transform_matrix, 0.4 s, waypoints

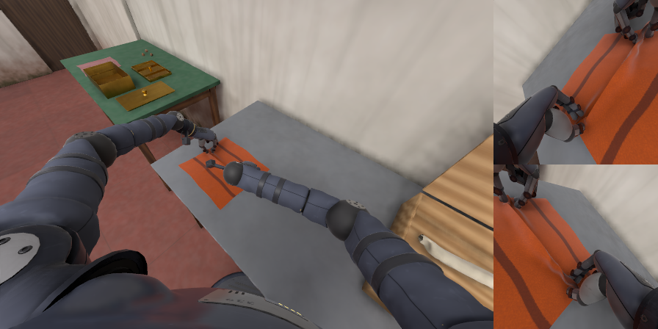R 512 130 816, 1 0 -100, 99 -14 1, 10, tips 15 29 125, 24 52 126, 6 57 126, -10 41 66, -21 39 59. L 635 335 816, 1 -1 -100, -61 79 -1, 10, tips 15 -29 125, 24 -54 126, 7 -54 126, -10 -40 66, -22 -39 60. Base. Head 15 52. Camera 121 19 1439, 60 16 -79, 26 -97 0
right matrix: 0.144 0.990 0.010 0.512 0.990 -0.144 0.000 0.130 0.001 0.010 -1.000 0.816; gripper: 0.010; thumb: 0.015 0.029 0.125; index: 0.024 0.052 0.126; middle: 0.006 0.057 0.126; ring: -0.010 0.041 0.066; little: -0.021 0.039 0.059
left matrix: -0.793 -0.609 0.007 0.635 -0.609 0.793 -0.007 0.335 -0.001 -0.010 -1.000 0.816; gripper: 0.010; thumb: 0.015 -0.029 0.125; index: 0.024 -0.054 0.126; middle: 0.007 -0.054 0.126; ring: -0.010 -0.040 0.066; little: -0.022 -0.039 0.060
base: 0.000 0.000 0.000
head: 0.260 0.907

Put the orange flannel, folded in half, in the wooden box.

right matrix: 0.146 0.989 0.009 0.516 0.989 -0.146 -0.005 0.128 -0.003 0.010 -1.000 0.813; gripper: 0.000; thumb: 0.015 0.040 0.124; index: 0.024 0.047 0.125; middle: 0.006 0.047 0.125; little: -0.021 0.039 0.060
left matrix: -0.794 -0.608 0.006 0.638 -0.608 0.794 -0.009 0.334 0.000 -0.011 -1.000 0.814; gripper: 0.001; thumb: 0.015 -0.039 0.125; index: 0.024 -0.047 0.125; middle: 0.007 -0.047 0.126; little: -0.021 -0.039 0.059
head: 0.259 0.905
